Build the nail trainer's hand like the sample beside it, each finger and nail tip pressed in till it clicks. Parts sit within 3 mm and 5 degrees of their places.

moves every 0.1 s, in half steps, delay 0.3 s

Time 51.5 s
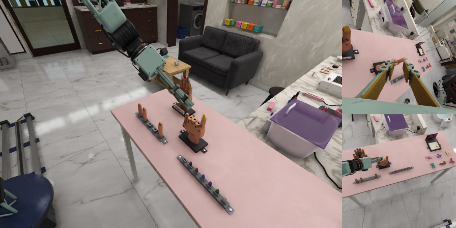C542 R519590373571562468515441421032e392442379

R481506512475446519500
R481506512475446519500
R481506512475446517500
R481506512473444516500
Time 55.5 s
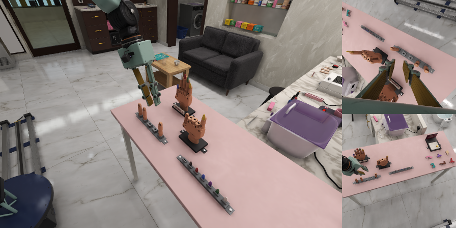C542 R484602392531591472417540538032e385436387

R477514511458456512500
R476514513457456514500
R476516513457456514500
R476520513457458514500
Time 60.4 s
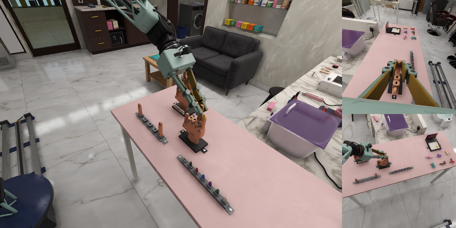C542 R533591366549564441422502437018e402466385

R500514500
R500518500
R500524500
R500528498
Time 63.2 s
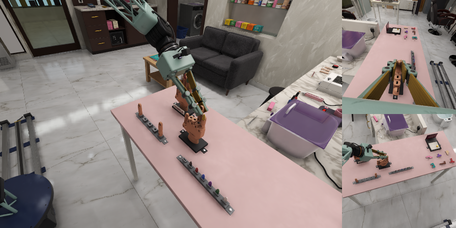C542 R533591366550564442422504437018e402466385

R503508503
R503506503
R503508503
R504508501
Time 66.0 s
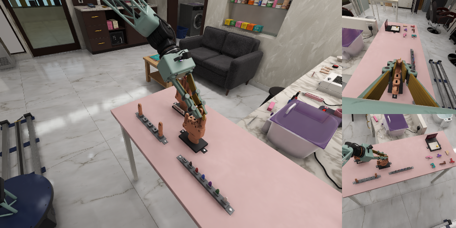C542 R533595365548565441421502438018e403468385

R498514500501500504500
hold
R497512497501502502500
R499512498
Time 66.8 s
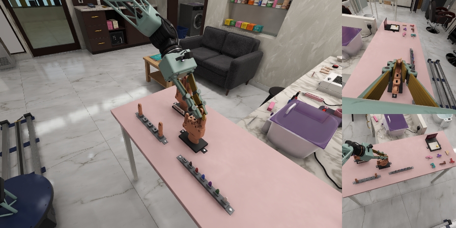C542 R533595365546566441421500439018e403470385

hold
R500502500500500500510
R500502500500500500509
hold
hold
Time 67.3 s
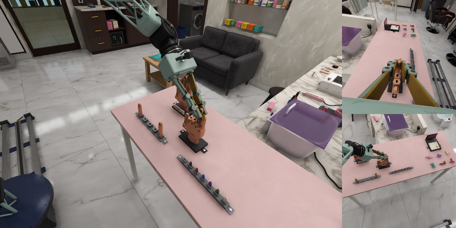C542 R533595365546566441421500439018e403470385

R502498500
R502488500
R500472500
R498454500
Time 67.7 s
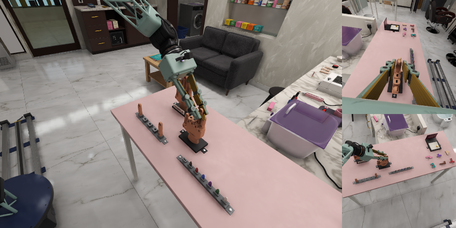C542 R533595365546566441421500439027e403470385

R500444500
R500450492
R501462478500500500491
R505490454
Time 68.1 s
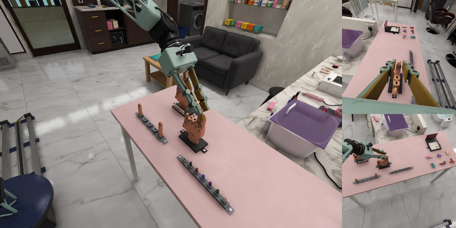C542 R533588365546566441421501439027e402466385

R507522430498500500500
R510550416
R510560416497500497500
R510564418497498497500
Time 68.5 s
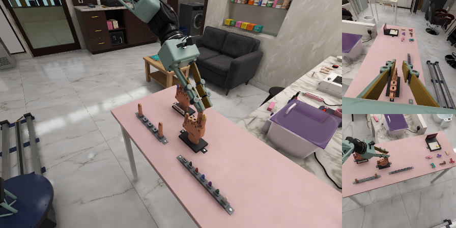C542 R534582358546566441421500439024e401460381

R509566420497498497500
R509568420497498497500
R513570423497498497500
R515572423497498495500
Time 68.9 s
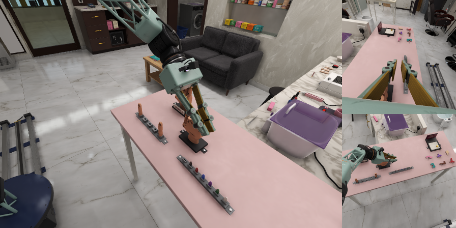C542 R536596340547564439421500439018e406466372

R515570423497498495500
R518568426497498497500
R523564430497498497500
R524554444
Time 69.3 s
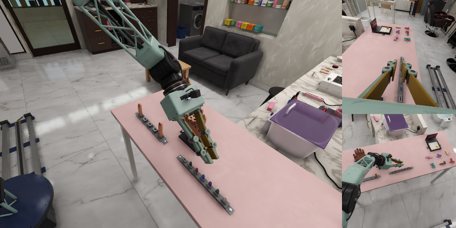C542 R539611323548562438421500438018e411477362

R524538461
R517520480
R511512490
hold
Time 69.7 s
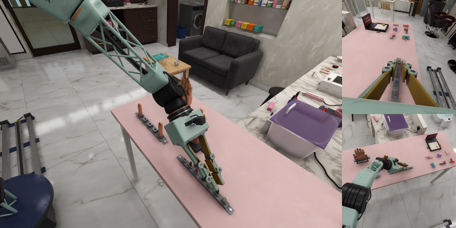C542 R543623310549561437422499438018e416491354

hold
R500502500
R500500500500500498482
hold
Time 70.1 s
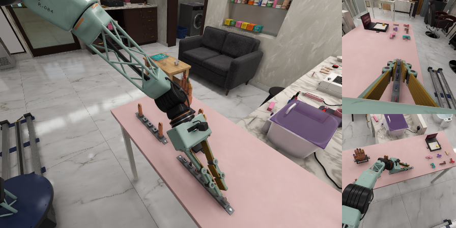C542 R545626306550560438422500438018e417495351

R500500500
hold
hold
hold
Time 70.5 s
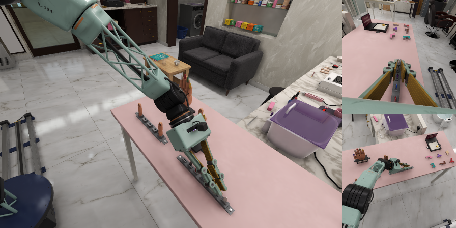C542 R545626306550560438422500438006e417495351

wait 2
R500484500
R500462502
R497434514
R493416529
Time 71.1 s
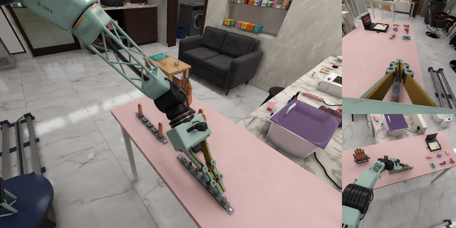C542 R545626306550560438422501438001e417495351

R488410549
R485416562499502504500
R484424572
R483430578
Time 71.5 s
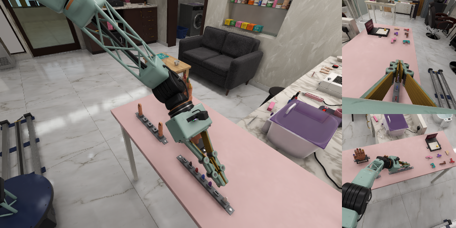C542 R545614309551560438423501437001e414484353

R482434584
R479440587
R478444589
R478446591
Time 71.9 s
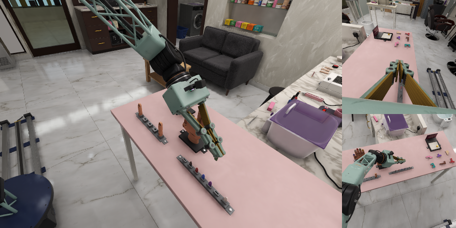C542 R541596324551560438423500437001e409470362

R479450594
R479456594500500502500
R481470586
R482484572
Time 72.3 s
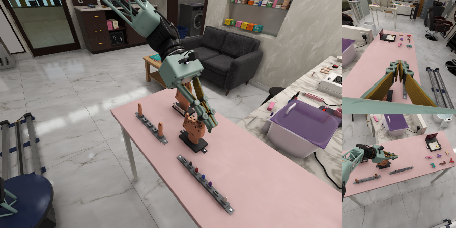C542 R537584343551560438422500437001e403461373

R491506545
R495522519
R499524506
R500514502
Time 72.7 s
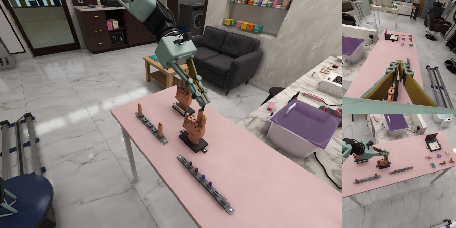C542 R533577360550560438423500437001e399457384

hold
hold
hold
R500500500
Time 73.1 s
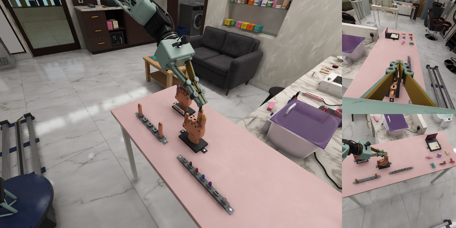C542 R532580364550560438422499437001e399460386

R500502500
R501504502
R503504503
R503508503
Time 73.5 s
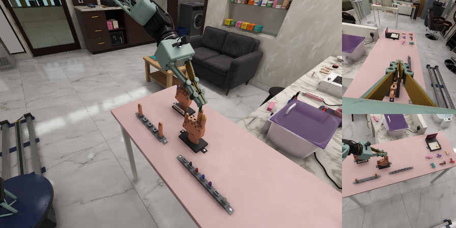C542 R532581364550560438422500437001e399460386

R502510500
R500512500
R500512500500500498500
R500514500
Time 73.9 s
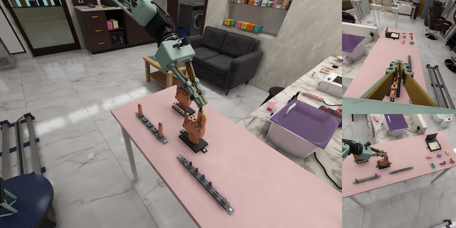C542 R532582365550560438422499437001e400461386

R500516500
R502518500
R500518500
R502522500
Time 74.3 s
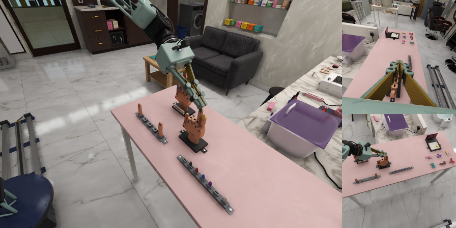C542 R532584365550560438422500437001e400462387

R502502500
hold
R500502500502500500500
hold
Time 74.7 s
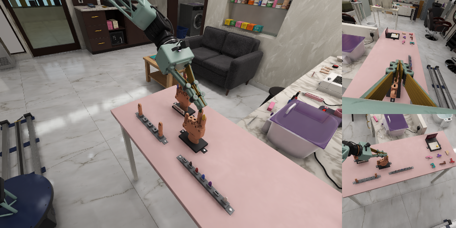C542 R532584365551559437422500437001e400463387

hold
hold
R500502500501500502510
R500502500502500500509
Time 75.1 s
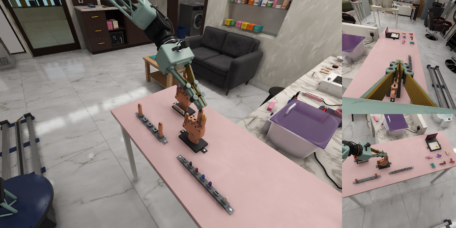C542 R532584365551559437422500437001e400463387

hold
hold
hold
hold
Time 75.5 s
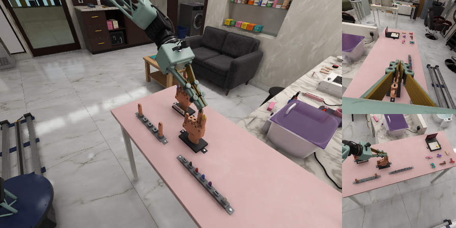C542 R532584365550560438422500437010e400463387

R499498504
R491492512
R472492520500500502517
R447502524
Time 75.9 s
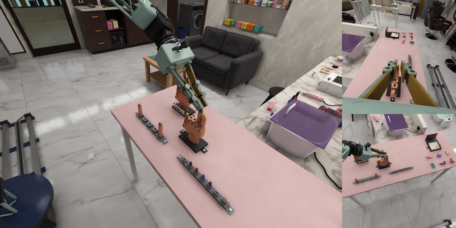C542 R532584365550560438422500437015e400463387

R427520521501500502500
R415538518
R413550512503502503500
R416558508503502505500
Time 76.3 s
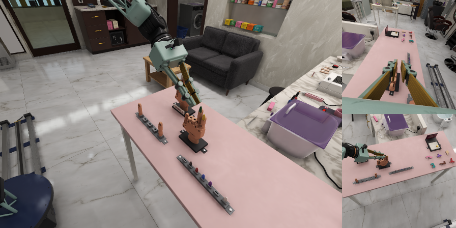C542 R526584369550560438422500437016e397458389

R418562507502504507500
R420570505502504507500
R433572504503504505500
R452570501503502505500
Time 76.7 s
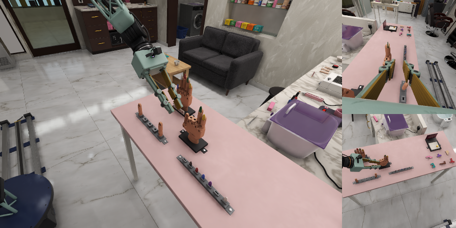C542 R505595372551562440423501436032e393452393

R473572502
R490570500
R498564500
R500554500
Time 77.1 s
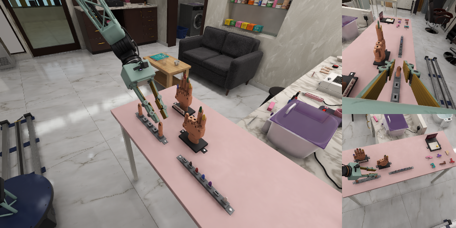C542 R492610373549563440423500436032e393456397

R498540500
R500524502
R500510502
R500502500
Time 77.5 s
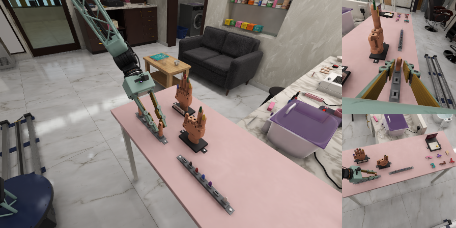C542 R492623373548564440422499437032e397466399

hold
hold
R500500500500500500477
hold
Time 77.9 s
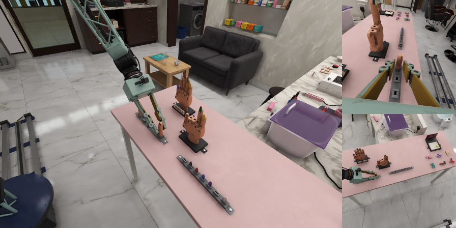C542 R492626373548564440422500437032e398469400

hold
hold
hold
hold
hold
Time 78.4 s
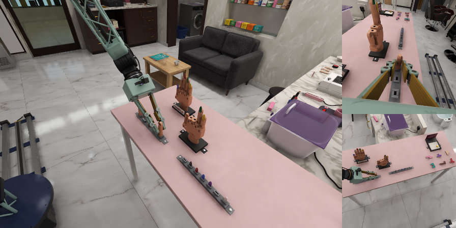C542 R492626373548564440422500437019e398469400

hold
R500482500
R504462501
R521436499
R542422496
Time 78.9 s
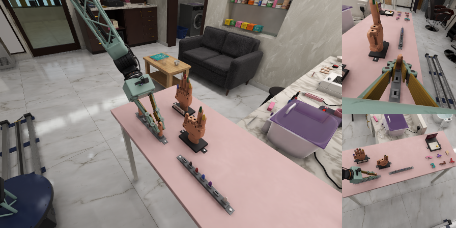C542 R492626373548564440422500437018e398469400

R561416496
R573416497
R581420497
R581424495
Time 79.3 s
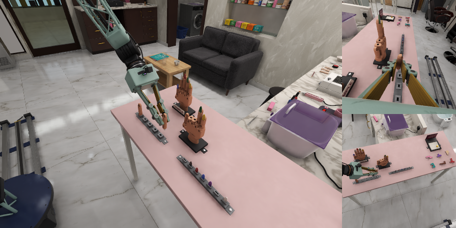C542 R498611373548565440422499437018e395461397

R583430496
R581440495
R565466495
R546492497
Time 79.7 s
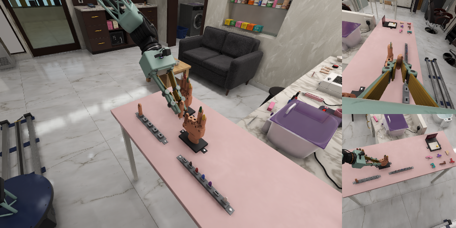C542 R515593372546565440422498438018e396457392

R527520500
R508540502
R500536500499498496500
R498520500
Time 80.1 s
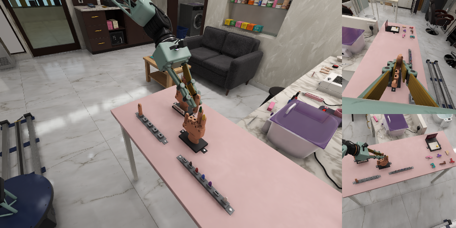C542 R528587371546565440422499438018e399462389

hold
hold
hold
R500502502
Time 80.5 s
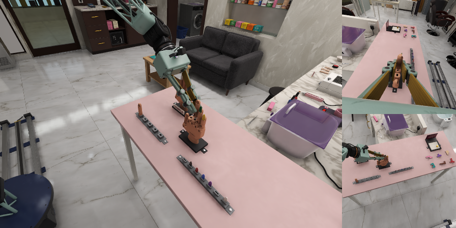C542 R528594371549564440422500437018e400466390

hold
R500504502500500502500
R500508500
R500512500
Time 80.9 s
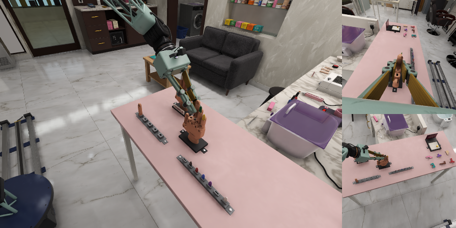C542 R528594371548564440422500437018e401466390

R500512500
R500510500
R500510500
R500510500
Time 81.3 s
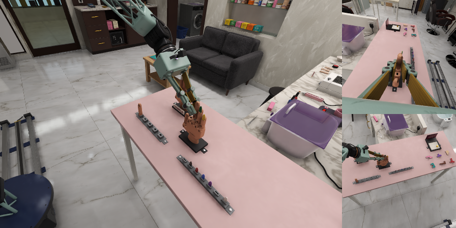C542 R528596371548564440422499437018e401468390

R500510500
R500510500
R500514500
R500520500
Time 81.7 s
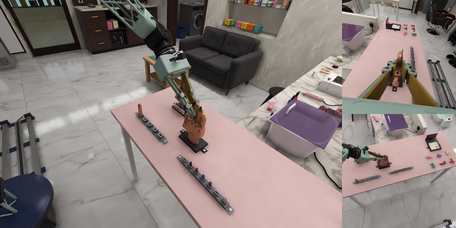C542 R528598371548564440422499437018e402469390

R500524500
R500526500
R500532500
R500536500
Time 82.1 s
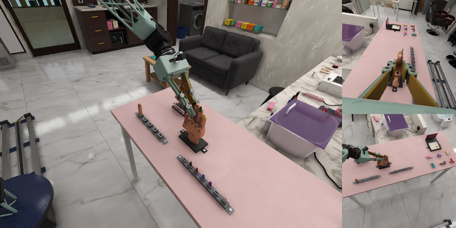C542 R528598371548564440422499437018e402470391

R502504500501500502500
hold
hold
hold
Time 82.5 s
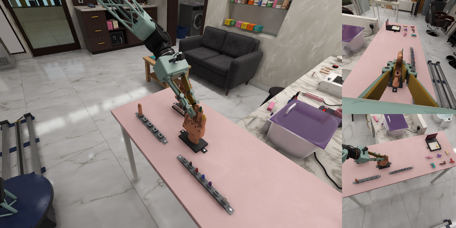C542 R528598371549562439422500437018e402471391

hold
hold
R500500500
hold
hold
